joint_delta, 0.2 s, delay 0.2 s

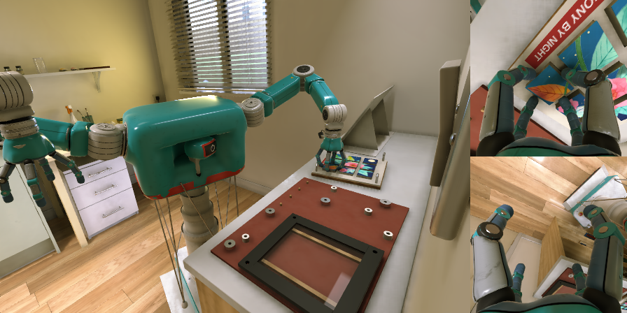R joints 85 119 -49 129 126 -101 -51, 272 -410 233, 0 0 -100, 0 100 0, 120, tips 0 -67 123, 66 0 123, 0 66 123, -66 0 123. L joints 74 118 -85 128 -81 66 140, 303 488 34, 1 -1 -100, -43 90 -1, 51, tips 0 33 123, 32 0 123, 0 -32 123, -31 0 123. Torso joints 285. Base. Camera 899 -249 472, -82 42 -38, 49 87 -8

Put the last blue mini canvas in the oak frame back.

R500498501498500499500501t500500500i500500500m500500500r500500500 L585468529486542598477492t500497499i493500500m500507500r506500500 B500500500
